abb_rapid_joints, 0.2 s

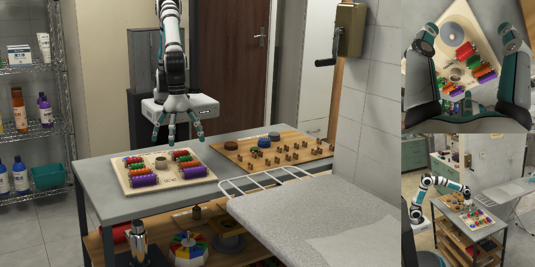R joints 19 17 102 3 54 -15, 583 -166 97, 14 -1 -99, 99 -9 14, 158, tips 0 -89 147, 85 -28 147, 53 72 147, -52 72 147, -86 -28 147. Torso joints 529. Base. Camera 1829 -682 598, -85 40 -34, 43 90 0
MoveAbsJ [18.7,16.6,101.5,2.9,53.9,-14.9], vmax, fine, tool0;
g_MoveTo 158.1;
Set_thumb [0.0,-88.7,146.8];
Set_index [84.5,-27.7,146.5];
Set_middle [52.6,72.4,146.7];
Set_ring [-52.3,71.9,146.8];
Set_little [-85.8,-27.9,146.8];
Set_torso [528.8];
Set_base [0.0,0.0,0.0];

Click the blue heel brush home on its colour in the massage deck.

MoveAbsJ [17.9,13.3,105.4,2.5,49.0,-15.5], vmax, fine, tool0;
g_MoveTo 144.5;
Set_thumb [0.0,-76.6,146.9];
Set_index [76.3,-24.6,146.5];
Set_middle [47.4,65.1,146.7];
Set_ring [-47.1,65.6,146.9];
Set_little [-77.4,-24.8,146.8];
Set_base [-0.2,0.1,0.0];
